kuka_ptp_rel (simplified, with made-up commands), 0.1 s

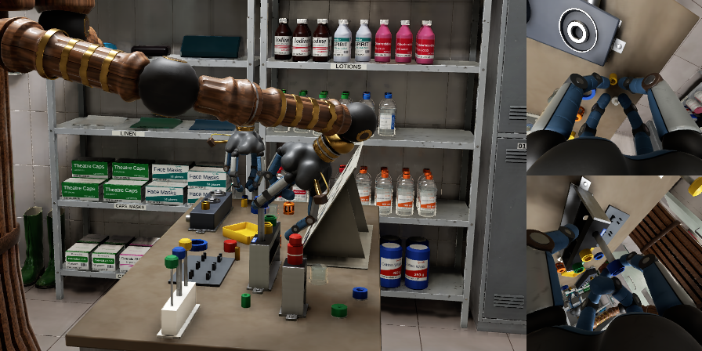R joints 17 78 -95 56 123 -105 -124, 653 -32 198, -70 22 -68, -66 16 73, 46, tips 0 -91 179, 23 6 182, 0 -26 113, -22 2 181. L joints 96 70 -99 98 69 -84 -19, 489 674 70, 0 0 -100, -92 39 0, 28, tips 0 24 179, 24 0 179, 0 -24 178, -24 0 178. Torso joints 412. Base. Camera 872 -1638 601, -14 97 -21, 99 14 1

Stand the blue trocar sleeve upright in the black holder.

R: GRIP(45.8)
L: GRIP(28.4)
